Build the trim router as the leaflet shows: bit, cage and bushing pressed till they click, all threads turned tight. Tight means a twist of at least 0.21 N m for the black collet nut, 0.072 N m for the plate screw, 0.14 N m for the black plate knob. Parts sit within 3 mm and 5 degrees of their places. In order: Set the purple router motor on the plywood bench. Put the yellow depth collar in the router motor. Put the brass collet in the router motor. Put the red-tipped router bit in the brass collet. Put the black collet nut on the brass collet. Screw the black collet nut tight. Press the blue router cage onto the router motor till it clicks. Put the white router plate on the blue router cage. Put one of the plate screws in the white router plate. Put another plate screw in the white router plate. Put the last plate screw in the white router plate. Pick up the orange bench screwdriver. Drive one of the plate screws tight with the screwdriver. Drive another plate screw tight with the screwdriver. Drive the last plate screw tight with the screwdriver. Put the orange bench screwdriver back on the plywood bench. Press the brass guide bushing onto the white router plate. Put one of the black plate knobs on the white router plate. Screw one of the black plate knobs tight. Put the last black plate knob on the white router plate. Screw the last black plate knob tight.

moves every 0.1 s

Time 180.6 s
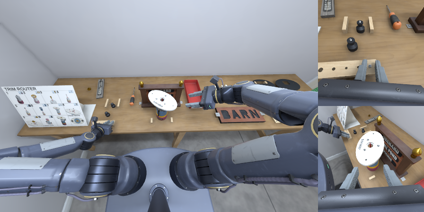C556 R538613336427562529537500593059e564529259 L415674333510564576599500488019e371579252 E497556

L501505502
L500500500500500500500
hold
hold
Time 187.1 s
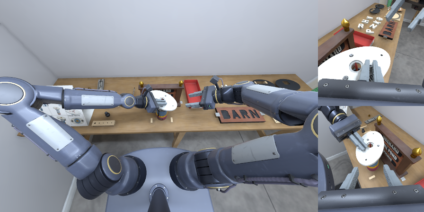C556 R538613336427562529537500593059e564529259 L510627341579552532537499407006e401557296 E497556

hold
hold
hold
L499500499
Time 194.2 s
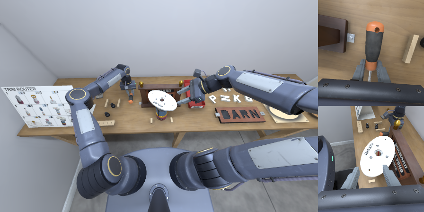C556 R524611338430571509507494600055e589538264 L443669389504599489401502485026e408599325 E497556

R471496505502482491500e524521545 L496480482487487496500
R468496506502480490500e511519552 L496480480486485496500
R464495507502478489500e499519560 L497478476485483496500
R461494508502476489500 L498477473483482495500
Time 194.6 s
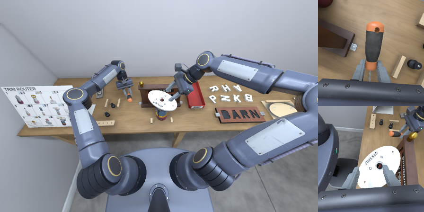C556 R510610342441581491475493597055e595546285 L442660380514594471407503463026e407598324 E497556

R461493507503475489500 L499478472483482493500
R461493505504474488500 L501480471483481491500e484506491
R461493502505475489500 L504483469484481490500e478507486
R461493499506475490500 L506485468485481489500e474507482
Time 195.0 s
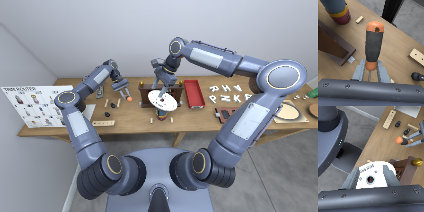C556 R494607344462589477441495581055e582552308 L443652368536582456421502438026e400599320 E497556

R462492496507474491500 L508485467487481487500e469506476
R463492492508474492500 L508486468489481485500e466510472
R463492488509474493500 L509486468490481484500
R463492484510475495500 L509486469491481483500
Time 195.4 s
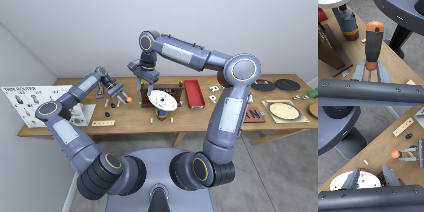C556 R478604341482596477415496552055e562555319 L447647355564565458442505419026e386601307 E497556

R465492482511475496500 L509485471493481482500
R466491481511474496500e457501503 L509485471494481482500
R465491480511475496500e457502501 L508485471494481482500e471517451
R465492481511475496500 L508485472494481481500e475521449
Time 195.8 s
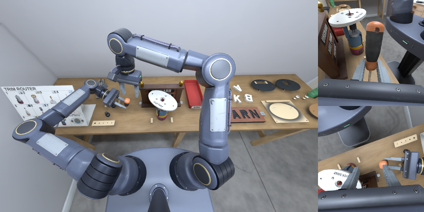C556 R463601333494599488402496517055e544555320 L450641343587542474468508406026e373606288 E497556

R465493480511475496500 L507485472495481481500
R467496481510477497500 L506485472495481481500
R477505484507485498500 L506485472495482482500
R486511489504492499500 L506485473495482482500e493523443
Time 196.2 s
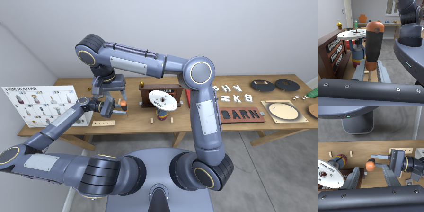C556 R451602327501600499401500489055e529555317 L452635332599515498497506400026e366614265 E497556

R495508494 L505487477495484484500e498525448
L503489482496487487500
L502493489498493493500
hold
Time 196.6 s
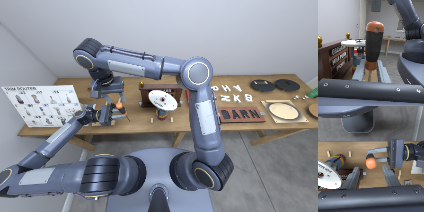C556 R450603326500600500401500488055e527556317 L453631326599500513513500401026e366621247 E497556

hold
hold
hold
hold
R503499499 L502500498
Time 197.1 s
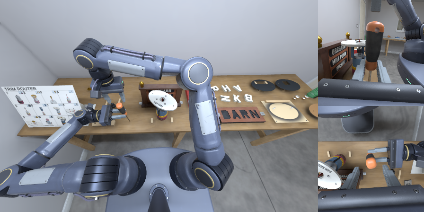C556 R450603326500600500401500488055e527556317 L453631326599501512512500401026e366621247 E497556

L503500498
hold
hold
hold
R502508498
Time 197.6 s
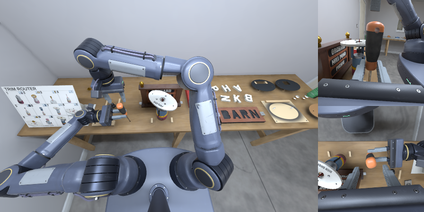C556 R450603326500600500401500488055e528555317 L454631326599501512512500401026e366622247 E497556

R502517498
R502523499
R502525499e503509508
R502527499e502510509
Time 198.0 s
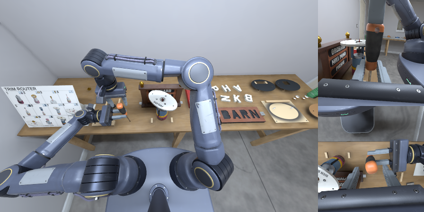C556 R451612326500600500401500488055e529557319 L454631326599501512512500401026e366621247 E497556

R502526499
R502523499
R502519499
R502511499
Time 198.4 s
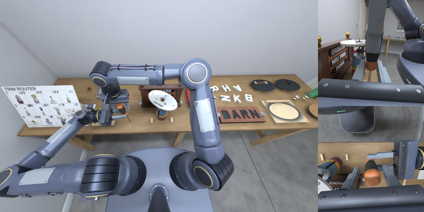C556 R451622326500600500401500488055e529560322 L454631326599501512512500401026e366621247 E497556

hold
hold
R501498499500500501460
R501499499500500500460
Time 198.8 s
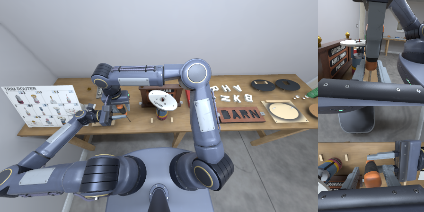C556 R451623326500600500401500488055e530560322 L454631326599501512512500401026e366621247 E497556

R501499499500500500460
hold
hold
hold
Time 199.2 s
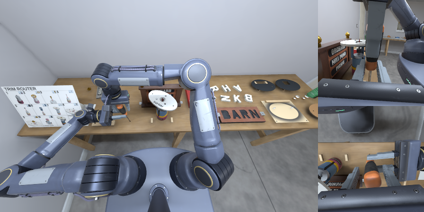C556 R451623326500600500401500488055e530560322 L454631326599501512512500401026e366621247 E497556

hold
hold
R501499499500500500460
hold
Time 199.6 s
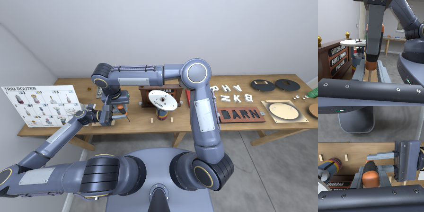C556 R451623326500600500401500488029e530560322 L454631326599501512512500401026e366621247 E497556

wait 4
L501499499500500500520
hold
hold
hold
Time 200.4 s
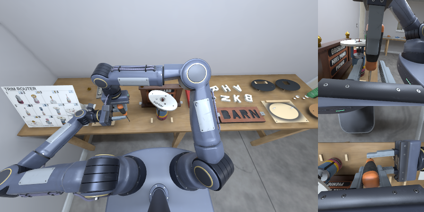C556 R451623326500600500401500488029e530560322 L454631326599501512512500401046e366621247 E497556

hold
hold
L495499498
L484499497
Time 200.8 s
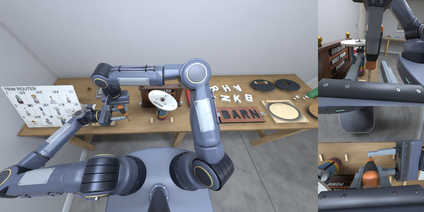C556 R451623326500600500401500488029e529560322 L452631326599501512512500401046e365621247 E497556

L477499496
L475499496e501499489
L481499497
L492500498
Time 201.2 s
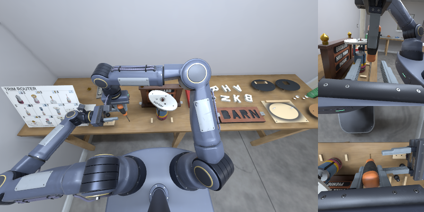C556 R451623326500600500401500488029e530560322 L442631325599501512512500401046e366620242 E497556

hold
hold
hold
R505488500499490501500
R509477503498480503500
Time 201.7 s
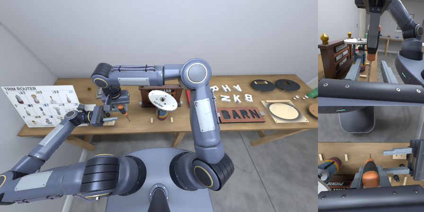C556 R452622326500600499401500483029e530560322 L442631325599501512512500401046e366620242 E497556

R513466505497471504500e516501505
R515461506496466504500e514503506
R516459507496464504500e510502504
R516460506496464504500e506501502
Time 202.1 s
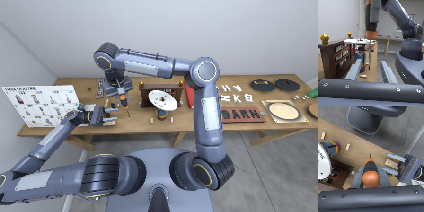C556 R457606329495600492420492441029e537560324 L442631325599501512512500401046e366620242 E497556

R517462506497464503500e503500500
R517465506498464503500e501492494 L501498500500500500514
R518468507499464503500e500484487 L504495508500499502500
R518470507500463502500e499482484 L508492519500499506500
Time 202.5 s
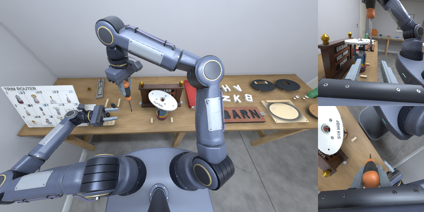C556 R464591332496599486460486409029e538557321 L443631326599502513513500401047e366619243 E497556

R519473508502463502500e500482484 L512488530499498509500
R520476509503463503500e502482483 L515484538498497511500
R521478510504463503500e505484483 L520481541498497513500
R521480509505463502500e506486486 L523479537498497514500
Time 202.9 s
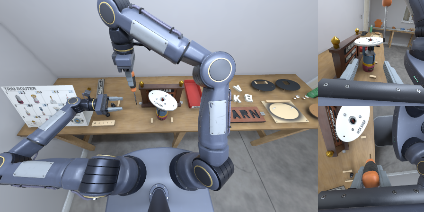C556 R471581336499599488513488402029e540550314 L449625341597517515516500401060e365607259 E497556

R520483509505464502500e507490490 L530477522498496514500
R520485509505463502500e508492491 L536476506498495515500
R520486509505462502500e510493493 L540476491497496514500
R519488509505463502500e511493493 L537478483498497512500
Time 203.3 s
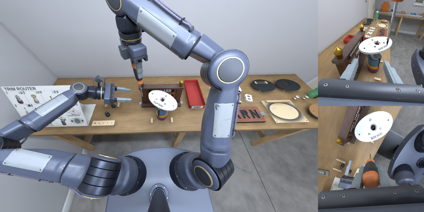C556 R479575341501600495562496422029e544546310 L462615346591538519521500402060e371585267 E497556

R518494509504464501500e511495494 L529485483498498509500
R518498509503463500500 L522489487499498507500
R519502509503463499500 L512493493
R519506508502463500500 L505497497
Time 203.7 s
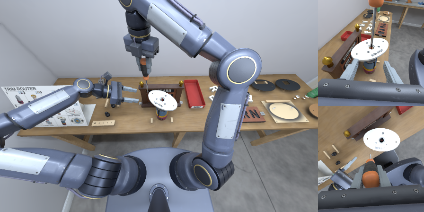C556 R486574345501600501593499464029e549544309 L471610341586547521524501403060e376571265 E497556

R519511508501463500500
R520515509500463500500
R520519508499466500500
R517522507499470500500
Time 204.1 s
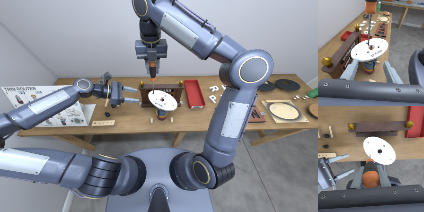C556 R494580349500600501599500514029e558546311 L471610341586547521523500403060e376571265 E497556

R511524504499481500500
R505522501499492500500
R502513499
R501505499
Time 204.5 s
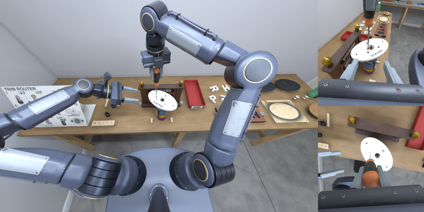C556 R497589351500600500595500532029e563548312 L471610341586547521523500403060e376571265 E497556

hold
hold
R502502497
R502506496
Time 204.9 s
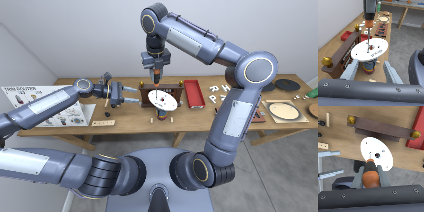C556 R497590350500600500595500532029e563548312 L471610341586547521523500403060e376571265 E497556

R502508497
R501507498500503500500
R501504499500521500500e501499499
R501503497500541500500e499496495
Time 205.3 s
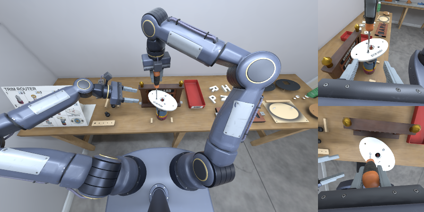C556 R497592350500600500599500513029e564548312 L471611341586547521523500403060e376571265 E497556

R501503497500552501500
R500503497500555501500
R499503498499554501500
R499503499499554501500
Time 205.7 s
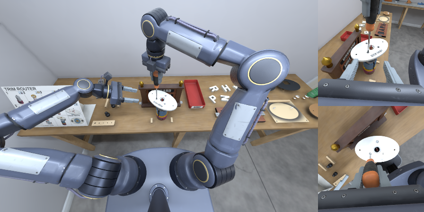C556 R497592349500600500579500439029e563544307 L471610341586547521523500403060e376571266 E497556

R499503499499555501500
R498503499500555501500
R498503499500554501500
R499503499500554501500
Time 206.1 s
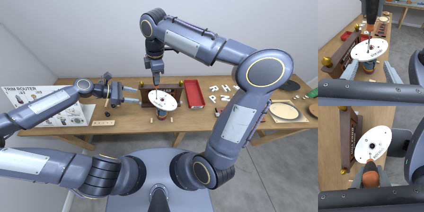C556 R496592349500600500513500401029e560541304 L471610341586547521523500403060e376571266 E497556

R499503500500556501500
R499503500500555501500e496496496
R499503501500555501500
R499502501500554501500
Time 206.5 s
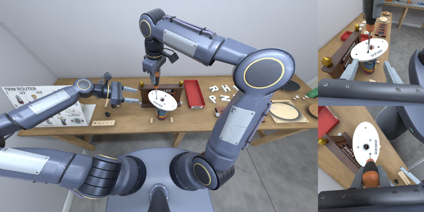C556 R496592350500600499440500420029e557540301 L471611341586547521523500403060e376571266 E497556

R499503501501555501500
R500503501501555501500
R500503501501556501500
R501502502501555501500
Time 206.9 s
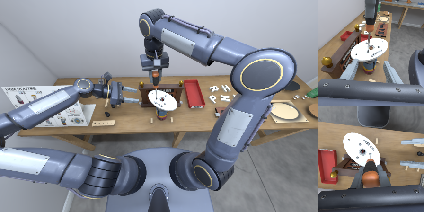C556 R495592350500600500401500487029e554538298 L471611341586547521523500403060e376571266 E497556

R501502502501555501500
R502502502501555501500
R502502501501555500500
R502503501501555500500
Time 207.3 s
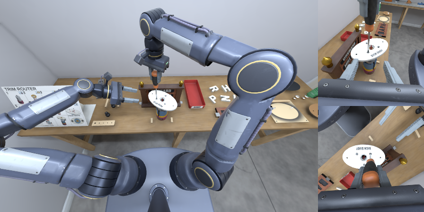C556 R496592351500600499421500561029e552536296 L471611341586547521523500403060e376571266 E497556

R502503500501555500500
R503502500501551500500
R502502500501534500500
hold
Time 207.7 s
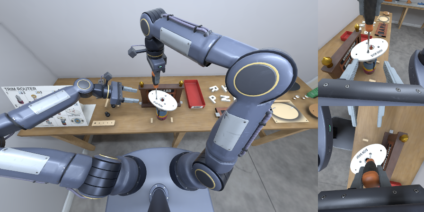C556 R496592351500600500467500594029e550535293 L471611341586547521523500403060e376571266 E497556

hold
hold
R502498500
R502495500500497500500
R501494499501479500500e505503505
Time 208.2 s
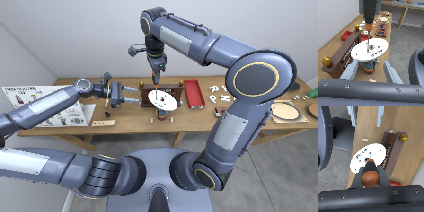C556 R496591351500600500463500593029e550535293 L471611341586547521523500403060e376571266 E497556

R500497498501459500500e507504507 L501499498
R500499498500448500500
R500499498500446500500
R500499498500447500500
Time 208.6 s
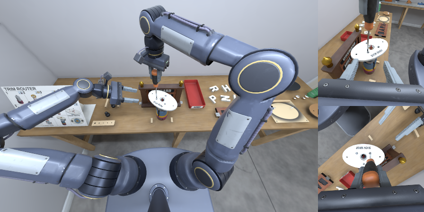C556 R496591351500600500410500544029e552536296 L471610341586547521523500403060e376571265 E497556

R500499497500446500500
R500499497500445499500
R501499497500447499500
R501499498500447500500
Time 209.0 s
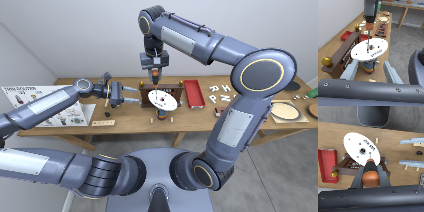C556 R495591350500600500405500468029e554538298 L471610341586547521523500403060e376571265 E497556

R502500498500445500500
R502500497500445500500
R502500497500446500500
R502499498500446500500e508506509
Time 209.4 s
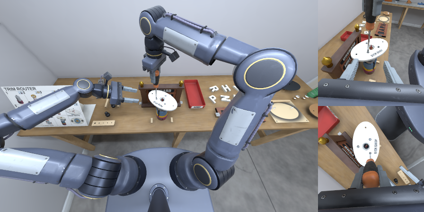C556 R496591349500600500457500410029e557539300 L471610341586547521523500403060e376571265 E497556

R502499498501447500500
R502499498501447500500
R502499498500446500500
R503499499500446499500
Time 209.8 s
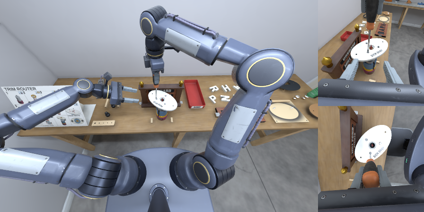C556 R496591349500600500532500405029e560541304 L471610341586547521523500403060e376571265 E497556

R503500499500445500500
R502500500500446500500
R502499500500446500500e506509512
R502499500501446500500
